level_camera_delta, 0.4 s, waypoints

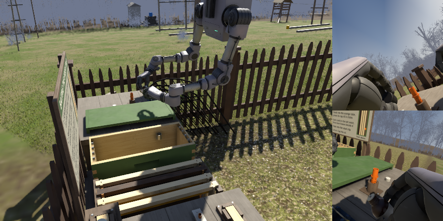R -177 711 1714, 1 86 -51, -81 -29 -51, 26, tips 15 24 124, 22 65 126, 5 65 125, -12 43 56, -28 41 51. L -132 667 1466, -65 60 47, 56 79 -25, 14, tips 16 -32 124, 22 -61 125, 5 -61 125, -12 -43 56, -28 -40 51. Base. Camera 783, 0 47 88, 100 1 0

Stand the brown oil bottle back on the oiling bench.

R498496515481524486485t505539484i498478491m500482491r500499500l500500500 L500500500500500500486t505465483i498521491m500517491r500500500l500501500 B500500500
